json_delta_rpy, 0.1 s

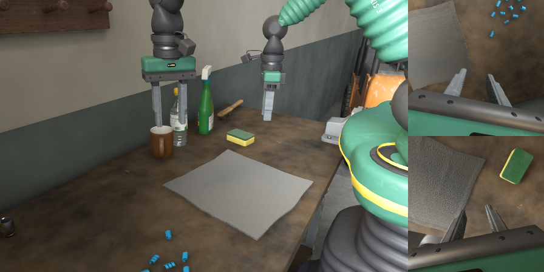R 450 -77 169, 0 0 -100, 49 -87 0, 44. L 537 293 239, 0 0 -100, 56 83 0, 44. Camera 105 783 478, 52 -76 -40, -82 -57 2

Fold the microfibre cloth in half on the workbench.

{"right": {"position": {"x": 10.2, "y": 3.2, "z": -2.7}, "rotation": {"roll": 0.4, "pitch": 0.1, "yaw": 3.5}}, "left": {"position": {"x": 5.9, "y": -7.7, "z": -8.3}, "rotation": {"roll": 0.0, "pitch": 0.1, "yaw": -4.3}}}
